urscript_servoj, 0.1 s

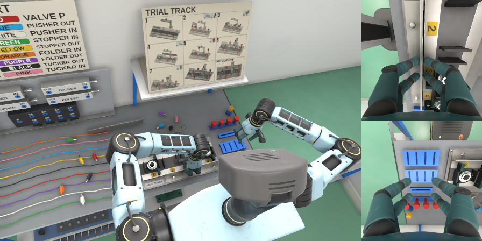R joints 45 82 -54 124 -100 86 130, 376 -331 148, -1 0 -100, -1 100 0, 39, tips 18 -28 131, 19 27 131, -19 28 131, -19 -28 131. L joints 78 3 -109 94 -102 72 95, 329 -68 42, -4 0 -100, 100 0 -4, 8, tips 19 12 130, 19 -12 130, -19 -12 131, -19 12 131. Torso joints 791. Base. Camera -2 256 1107, 46 -29 -84, -30 -94 15
servoj([0.7851, 1.4258, -0.9480, 2.1611, -1.7464, 1.5046, 2.2702]) # right
rq_move(165) # right
set_thumb([0.018, -0.028, 0.131]) # right
set_index([0.019, 0.027, 0.131]) # right
set_middle([-0.019, 0.028, 0.131]) # right
set_ring([-0.019, -0.028, 0.131]) # right
servoj([1.3637, 0.0448, -1.8993, 1.6433, -1.7734, 1.2522, 1.6578]) # left
rq_move(238) # left
set_thumb([0.019, 0.012, 0.130]) # left
set_index([0.019, -0.012, 0.130]) # left
set_middle([-0.019, -0.012, 0.131]) # left
set_ring([-0.019, 0.012, 0.131]) # left
set_torso([0.791])
set_base([0.000, 0.000, 0.0000])

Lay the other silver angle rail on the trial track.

set_index([0.019, 0.028, 0.131]) # right
servoj([1.3629, 0.0450, -1.9006, 1.6453, -1.7751, 1.2516, 1.6602]) # left
rq_move(228) # left
set_thumb([0.019, 0.014, 0.130]) # left
set_index([0.019, -0.014, 0.131]) # left
set_middle([-0.019, -0.014, 0.131]) # left
set_ring([-0.019, 0.014, 0.131]) # left
set_base([0.000, 0.000, 0.0002])
